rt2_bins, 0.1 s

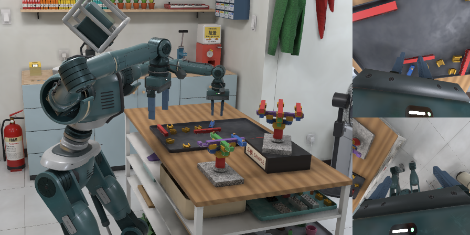R 378 -175 1143, 0 0 -100, 0 -100 0, 110. L 397 584 930, 0 0 -100, -97 -24 0, 33. Base. Camera 885 -1493 1551, -31 91 -29, 95 33 2

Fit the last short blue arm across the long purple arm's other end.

0 128 128 128 128 128 128 0 121 143 120 128 128 124 178 128 128 128
